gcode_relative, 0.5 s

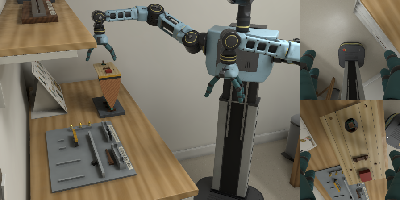R 212 -708 293, 6 3 -100, -46 89 0, 112, tips 18 -73 127, 19 73 127, -19 73 127, -19 -73 127. L 474 28 311, 0 0 -100, 0 -100 0, 112, tips 19 66 131, 19 -66 131, -19 -66 131, -19 66 131. Base. Camera 1656 267 822, -82 -39 -41, -43 91 -1

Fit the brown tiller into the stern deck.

T1 G91 G1 X5.7 Y1.1 Z1.2 A0.0 B-0.2 C-1.6 S111.7
